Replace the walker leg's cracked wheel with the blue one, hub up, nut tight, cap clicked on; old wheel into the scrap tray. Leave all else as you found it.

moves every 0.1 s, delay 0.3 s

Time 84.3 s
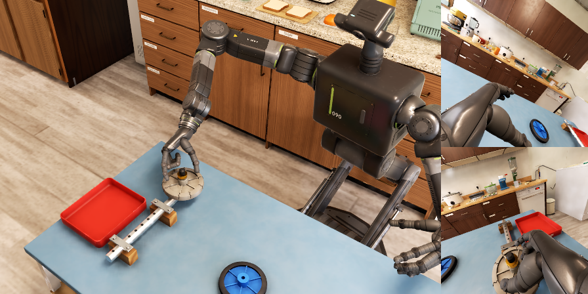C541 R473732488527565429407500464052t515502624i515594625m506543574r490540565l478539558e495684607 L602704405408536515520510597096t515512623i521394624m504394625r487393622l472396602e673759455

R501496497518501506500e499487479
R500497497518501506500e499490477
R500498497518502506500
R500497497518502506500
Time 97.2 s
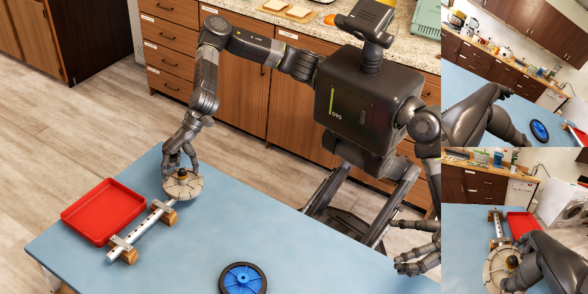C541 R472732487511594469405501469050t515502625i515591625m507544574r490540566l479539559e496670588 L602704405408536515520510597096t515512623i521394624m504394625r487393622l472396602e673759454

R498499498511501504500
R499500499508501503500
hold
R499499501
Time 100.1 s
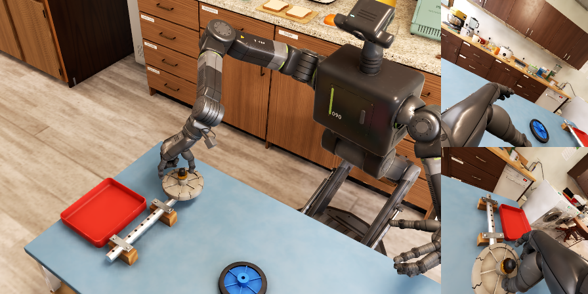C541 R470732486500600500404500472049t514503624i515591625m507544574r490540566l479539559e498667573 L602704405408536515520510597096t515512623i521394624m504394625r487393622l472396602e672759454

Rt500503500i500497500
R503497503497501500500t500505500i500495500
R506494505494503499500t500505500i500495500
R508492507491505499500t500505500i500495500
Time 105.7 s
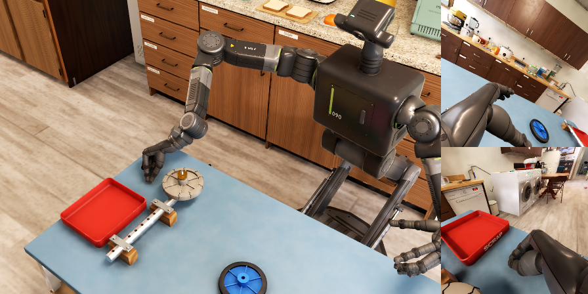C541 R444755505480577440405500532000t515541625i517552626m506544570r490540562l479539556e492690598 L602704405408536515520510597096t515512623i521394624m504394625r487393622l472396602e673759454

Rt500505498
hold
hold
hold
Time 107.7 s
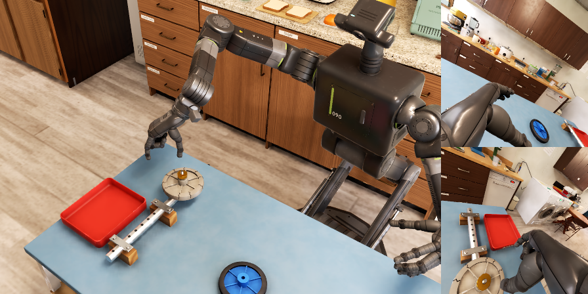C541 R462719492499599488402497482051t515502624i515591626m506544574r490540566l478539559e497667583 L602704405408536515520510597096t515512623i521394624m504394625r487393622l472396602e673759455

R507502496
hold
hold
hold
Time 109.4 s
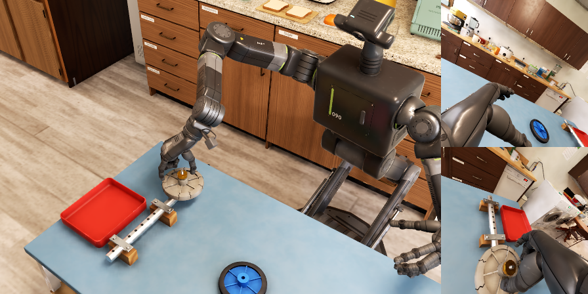C541 R470731486501600500404501472051t515502624i515591626m506544574r490540566l478539559e498669572 L602704405408536515520510597096t515512623i521394624m504394625r487393622l472396602e673759454

hold
R489499506
R477499509
R473500506
R477499498t500504501
R483499488t502509501
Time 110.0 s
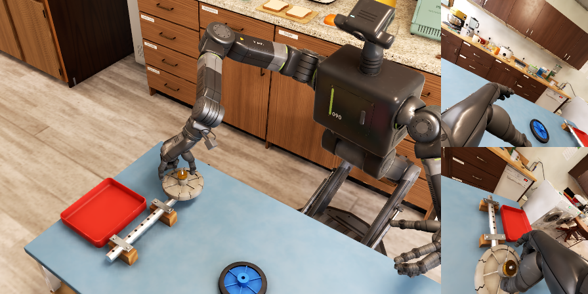C541 R468731486501600500404500472051t515502624i515591626m506544574r490540566l478539559e498669572 L602704405408536515520510597096t515512623i521394624m504394625r487393622l472396602e673759454

R491498481t506510501
R503498480t508508501
R515499484t511505501
R522499493t509500501
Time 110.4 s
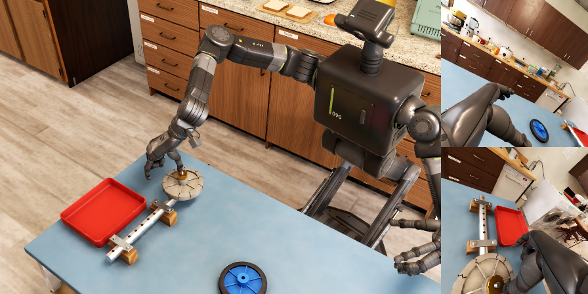C541 R459731486501600500404501472054t509498624i515591626m506544574r490540566l478539559e497672571 L602704406408536515520510597096t515512623i521394624m504394625r487393622l472396602e673759454

R522498504t505497500e502492504
R515498513t501495500e500493511
R508499519t498495500e498496516
R497499519t496496500e497499516
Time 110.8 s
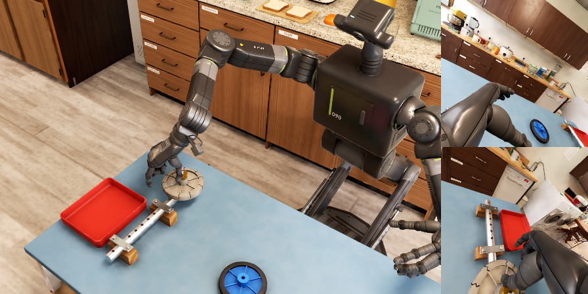C541 R462732480501600500404501472044t518509625i515591626m506544574r490540566l478539559e498672566 L602704405408536515520510598096t515512623i521394624m504394625r487393622l472396602e673759454

R488499516t494498500e497502513
R481499508t493502500e498503504
R477499499t492506500
R480498489t494512501
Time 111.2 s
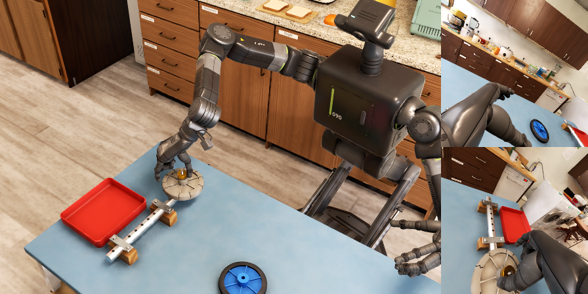C541 R466731486501600499404500472053t522500625i515591626m506544574r490540566l478539559e498669572 L602704405408536515520510597096t515512623i521394624m504394625r487393622l472396602e673759454

R489500482t502513501
R502499480t506510501
R514499483t508505501
R521498493t507500500
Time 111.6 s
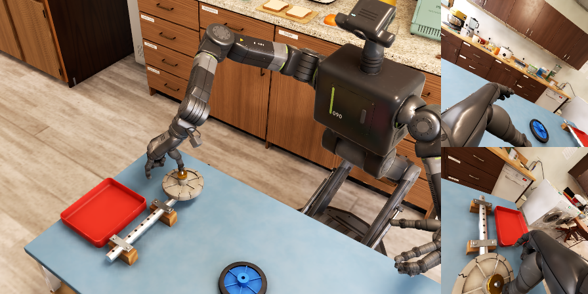C541 R459731487501600500404501472055t508498623i515591626m506544574r490540566l478539559e497671571 L602704406408536515520510597096t515512623i521394624m504394625r487393622l472396602e673759455

R522498504t505496500
R516498514t502492500
R508499519t498489500
R496499520t496491500
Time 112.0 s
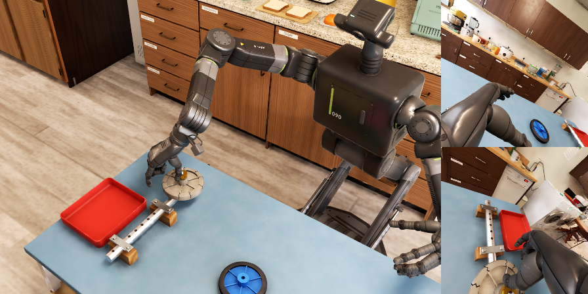C541 R462731480501600500404501472040t515512624i515591626m506544574r490540566l478539559e498671565 L602704405408536515520510598096t515512623i521394624m504394625r487393622l472396602e673759455

R487500518t493493500
R480500510t492498500
R478500500t492504500
R481499489t495510501
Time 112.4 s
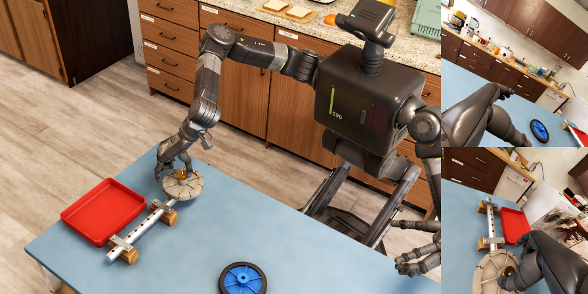C541 R467731485500600499404500472052t522501624i515591626m506544574r490540566l478539559e498669571 L602704405408536515520510597096t515512623i521394624m504394625r487393622l472396602e673759455

R489499481t501511501
R502499481t506509501
R514499484t509506501
R521498492t512500501
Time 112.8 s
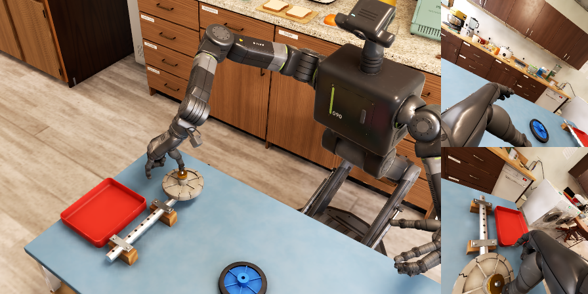C541 R459731486501600500404501472057t507496623i515591626m506544574r490540566l478539559e497671571 L602704406408536515520510597096t515512623i521394624m504394625r487393622l472396602e672759455

R524498502t511494501
R519499512t508488501e501491511
R510500519t502484500e499494515
R497499520t498489499
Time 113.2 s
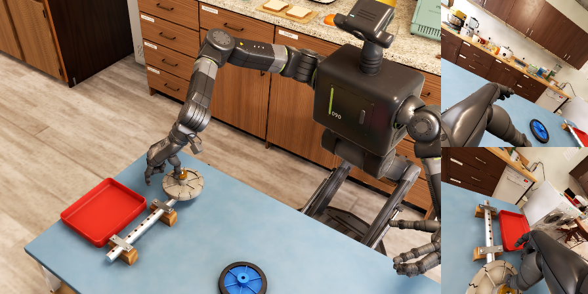C541 R462731480501600500404501472038t512515624i515591626m506544574r490540566l478539559e498671566 L601704405408536515520510597096t515512623i521394624m504394625r487393622l472396602e672759455

R487500516500500500500t495493499
R481500507t494498499
R479499498t494503500
R481498489t496508501
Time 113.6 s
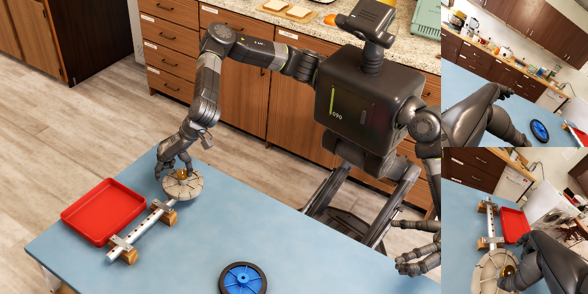C541 R466730486500600500404500472053t522499624i515591626m506544574r490540566l478539559e498669572 L602704405408536515520510597096t515512623i521394624m504394625r487393622l472396602e673759455

R488499481t502510501
R502499479t506509501
R515499482t510507501
R522499491t514502501
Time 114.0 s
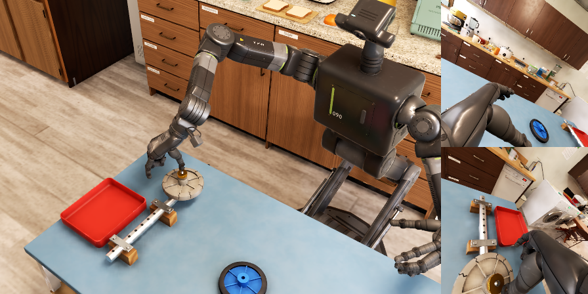C541 R459730487500600500404500472057t509495623i515591626m506544574r490540566l478539559e497671571 L602704406408536515520510597096t515512623i521394624m504394625r487393622l472396602e673759455

R524499502t512494501
R519499513t506490500
R509499519t501490500
R497499519t498493500
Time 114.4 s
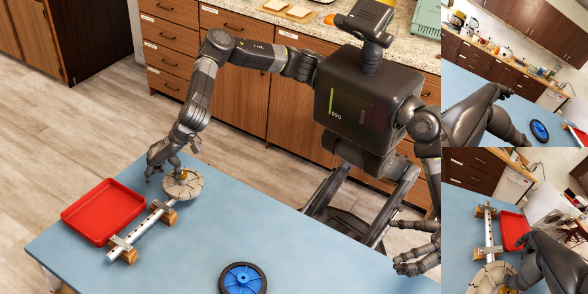C541 R462730480501600500404500472040t515513624i515591626m506544574r490540566l478539559e498670566 L601704405408536515520510597096t515512623i521394624m504394625r487393622l472396602e673759455

R488500515t496496500
R481500507t495500500
R479500499t493505500
R481499489t495510501
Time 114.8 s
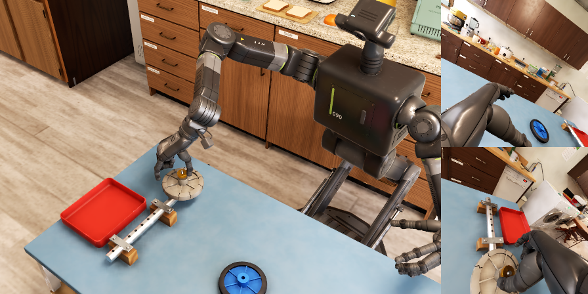C541 R466730486500600499404500472053t522499624i515591626m506544574r490540566l478539559e498669572 L602704405408536515520510597096t515512623i521394624m504394625r487393622l472396602e673759455

R487499481t501512501
R501499479t506509501
R515499483t508506501e505496485
R522498493t506500500e504493494
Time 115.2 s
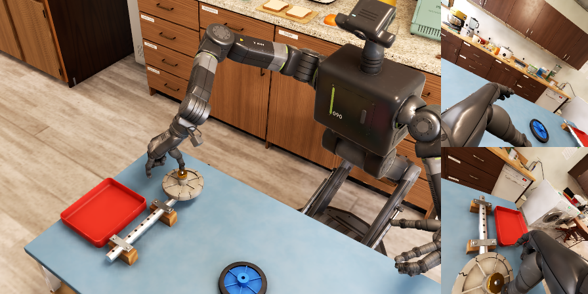C541 R459730487501600500404501472056t509497623i515591626m506544574r490540566l478539559e497671571 L602704406408536515520510597096t515512623i521394624m504394625r487393622l472396602e673759455

R524498504e502492504
R521499515t500495500
R518499520t498495500
R511500515t497496500
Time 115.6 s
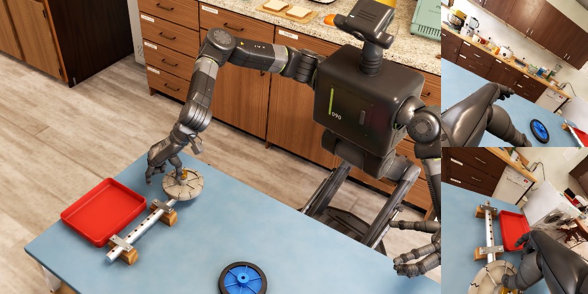C541 R462730480501600500404500472044t517509624i515591626m506544574r490540566l478539559e499670566 L602704405408536515520510598096t515512623i521394624m504394625r487393622l472396602e673759454

hold
Rt498499500
hold
hold
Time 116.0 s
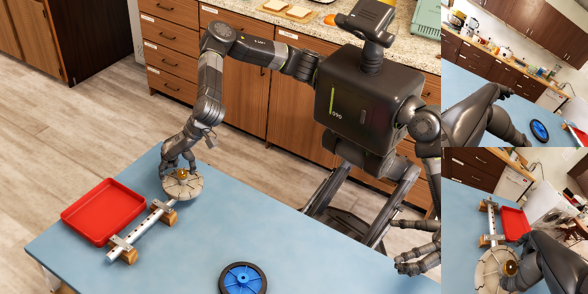C541 R470730486500600499404500472049t517503624i515591626m506544574r490540566l478539559e498668572 L602704405408536515520510597096t515512623i521394624m504394625r487393622l472396602e673759455

hold
hold
R500498502
hold
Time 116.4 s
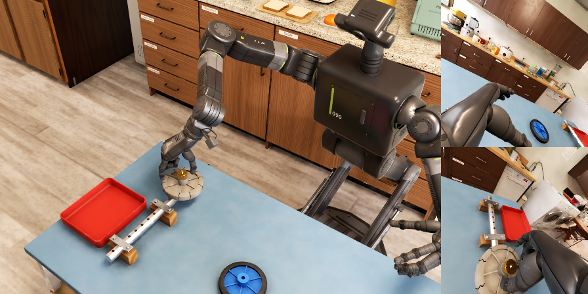C541 R470730486500600500404500472050t515502624i515591626m506544574r490540566l478539559e498668572 L602704405408536515520510597096t515512623i521394624m504394625r487393622l472396602e673759455

hold
hold
R503500503497500499500t500505500i500496500
R506500505493500498500
R508499506491500498500t500505500i500496500
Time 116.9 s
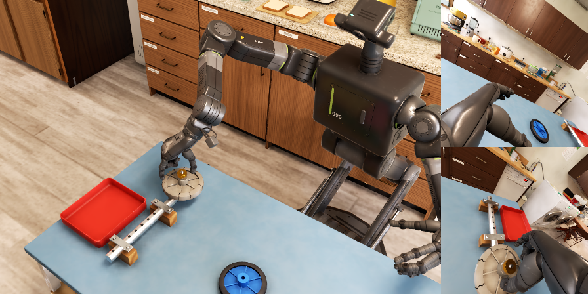C541 R470730486500600500404500472050t515502624i515591626m506544574r490540566l478539559e498668572 L602704405408536515520510597096t515512623i521394624m504394625r487393622l472396602e673759455

R507499506489500497500t500505500i500496500
R505500505488500496500t500505500i500496500
R502500504486500496500i500496500
R500500504484500496500t500504500i500496500
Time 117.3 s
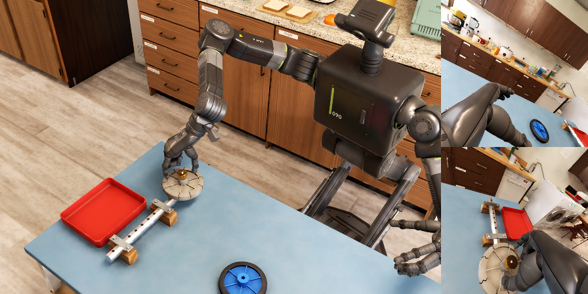C541 R473730487503599490404500472043t515507624i515587626m506544574r490540566l478539559e497669577 L602704405408536515520510597096t515512623i521394624m504394625r487393622l472396602e673759455

R499500504483500495500t500504500i500496500
R499500504483500495500i500495500
R500501504484500495500t500503500i500495500
R500500503485500496500t500503500i500495500
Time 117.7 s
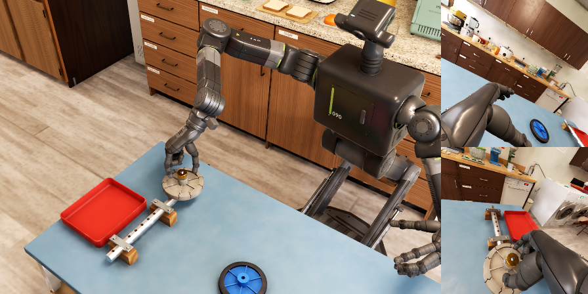C541 R473731488509595469404500472036t515512624i515582626m506544574r490540566l478539559e495673587 L602704405408536515520510597096t515512623i521394624m504394625r487393622l472396602e673759455

R500500503486500496500t500504500i500495500
R501500502489500497500t500504500i500495500
R500500502493500498500t500504500i500494500
R500499501496500499500t500504500i500494500
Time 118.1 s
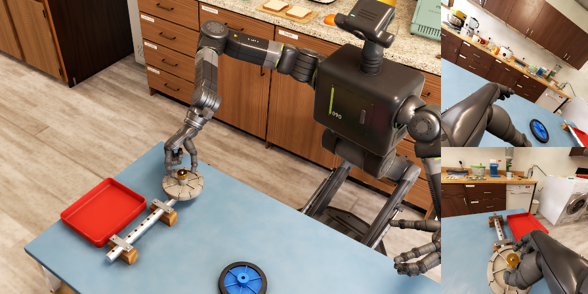C541 R473731488515584448404500472029t515516624i515576626m506544574r490540566l478539559e494680598 L602704405408536515520510597096t515512623i521394624m504394625r487393622l472396602e673759455

Rt500504500i500494500
Rt500504500i500494500
Rt500504500i500494500
Rt500504500i500499499
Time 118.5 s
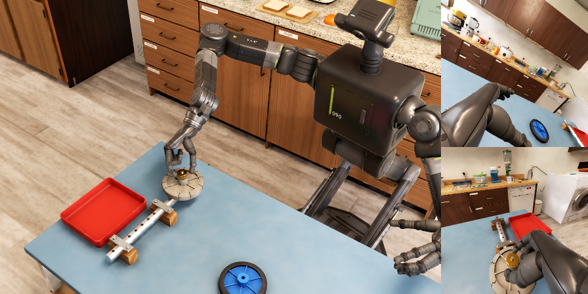C541 R473731488517579441404500472021t515520624i516570626m506544574r490540566l478539559e494684602 L602704405408536515520510597096t515512623i521394624m504394625r487393622l472396602e673759455

Rt500504500
Rt500505500
Rt500502499i500497499
R501498501t500507498i501489498m500500498r500500499l500500499
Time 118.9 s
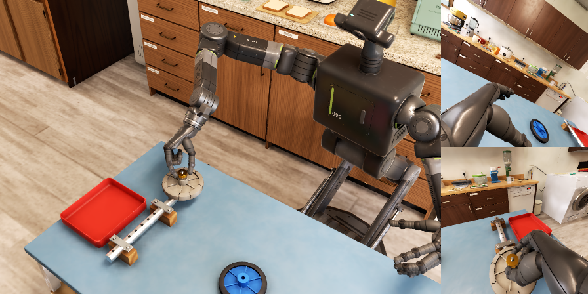C541 R473731488517579441404500472016t515525624i516567626m506544574r490540566l478539559e494684602 L602704405408536515520510597096t515512623i521394624m504394625r487393622l472396602e673759455

R501491501t501513496i502483496m500500497r500500497l501500497
R501484501t501516496i502482495m500500497e502491500
R501479502500501500500m500500497r500500497
R501478504500502500500i502483495m500500497r500500497l501501498
